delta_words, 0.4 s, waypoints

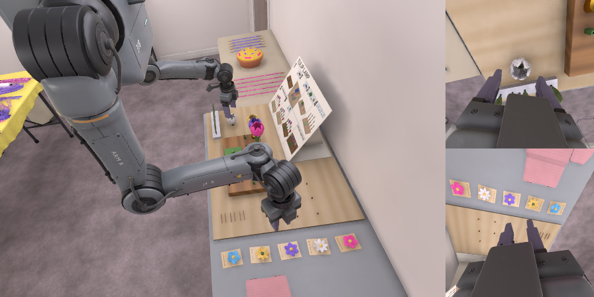R 71 717 370, 0 100 -1, -89 0 -45, 29. L -73 827 1045, 0 100 0, -34 0 -94, 71. Base. Camera 928, -10 72 69, 99 13 0

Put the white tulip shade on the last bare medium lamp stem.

L right 1 down 57 near 2 cw 1 B500500500
